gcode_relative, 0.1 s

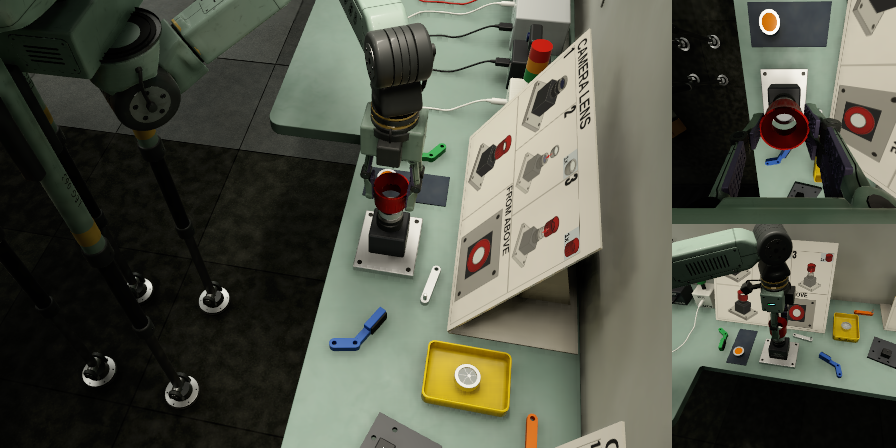R 664 -107 145, 0 -1 -100, 100 -2 0, 50. Base. Camera 735 -716 866, -15 59 -80, 98 20 -4

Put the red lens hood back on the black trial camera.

G91 G1 X-0.1 Y0.0 Z-7.0 A0.0 B0.0 C-3.1 S39.7
